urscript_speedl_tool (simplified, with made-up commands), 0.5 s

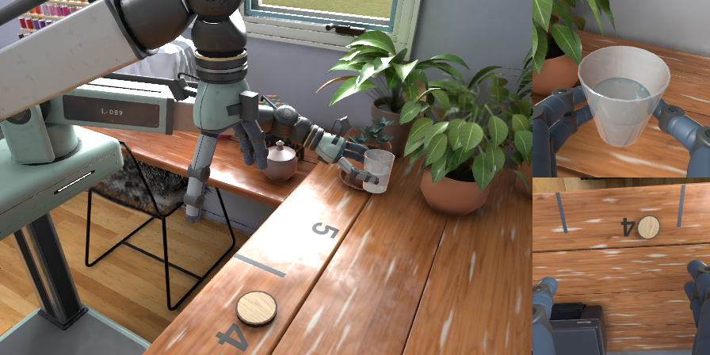R -51 308 470, 0 100 0, 50 0 87, 126, tips 0 -75 146, 12 74 147, -12 74 147. L 257 516 833, 87 38 -32, -31 -6 -95, 55, tips 0 37 145, 12 -36 146, -12 -34 147. Camera 688, 0 54 84, 100 0 0

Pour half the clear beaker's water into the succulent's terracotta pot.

right: speedl(in_tool([0.000, 0.000, 0.000, 0.00, 0.00, 0.00]), a=5)
right: rq_move(0)
right: set_thumb([0.000, 0.000, 0.000])
right: set_index([0.000, 0.000, 0.000])
right: set_middle([0.000, 0.000, 0.000])
left: speedl(in_tool([-0.024, -0.072, -0.075, 0.12, -0.01, -0.13]), a=5)
left: rq_move(173)
left: set_thumb([0.000, 0.000, 0.000])
left: set_index([0.000, 0.000, 0.000])
left: set_middle([0.000, 0.000, 0.000])
